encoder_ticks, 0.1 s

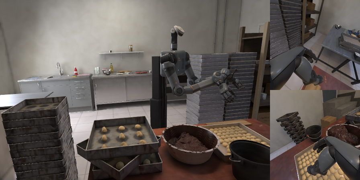R joints 19 6 -33 97 -32 -98 145, 610 -145 343, 72 9 -69, -8 -97 -21, 58, tips 17 10 124, 27 84 125, 6 84 125, -16 84 121. L joints 14 15 -18 101 -21 -82 127, 645 264 342, 70 -20 -69, -8 -98 21, 58, tips 17 -9 124, 27 -83 125, 6 -84 125, -16 -85 121. Torso joints 843. Base. Camera 699 -1574 722, -57 79 -23, 82 58 -4
2261,2120,1671,3149,1688,929,3693,58,17,10,124,27,84,125,6,84,125,-16,84,121,2209,2217,1844,3192,1808,1113,3492,58,17,-9,124,27,-83,125,6,-84,125,-16,-85,121,843,0,0,2048

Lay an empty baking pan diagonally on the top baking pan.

2255,2122,1671,3159,1686,927,3692,58,17,10,123,27,84,125,6,83,125,-16,85,121,2207,2216,1842,3198,1804,1109,3493,58,17,-9,124,27,-84,125,6,-84,125,-16,-84,121,844,-25,1,2014
